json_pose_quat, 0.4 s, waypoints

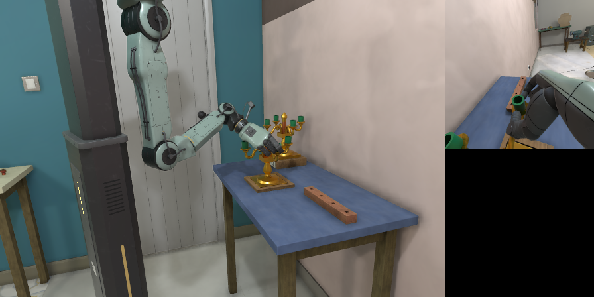R 524 -119 173, 67 -24 -70, -37 -93 -3, 21, tips 25 27 129, 23 81 130, 8 54 75, -14 52 67. Base. Camera -295 -857 470, 58 78 -25, 80 -60 -5
{"arm": {"position": [0.524, -0.119, 0.173], "rotation": [0.056, 0.906, -0.179, 0.380], "gripper": 0.021, "thumb": [0.025, 0.027, 0.129], "index": [0.023, 0.081, 0.130], "middle": [0.008, 0.054, 0.075], "ring": [-0.014, 0.052, 0.067]}, "base": [0.000, 0.000, 0.000]}

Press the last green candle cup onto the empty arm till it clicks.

{"arm": {"position": [0.499, -0.099, 0.209], "rotation": [0.052, 0.908, -0.168, 0.380], "gripper": 0.031, "thumb": [0.022, 0.022, 0.128], "index": [0.022, 0.091, 0.131], "middle": [0.008, 0.054, 0.083], "ring": [-0.013, 0.049, 0.077]}}
